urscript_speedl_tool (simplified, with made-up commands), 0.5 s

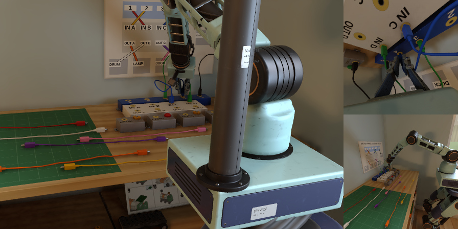R 67 433 1513, 9 74 67, -99 0 14, 12. Base. Camera 501, 2 34 94, 100 -6 0

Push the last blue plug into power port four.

speedl(in_tool([0.019, 0.000, 0.022, 0.00, 0.00, 0.00]), a=5)
rq_move(244)
set_base([0.000, 0.000, 0.000])
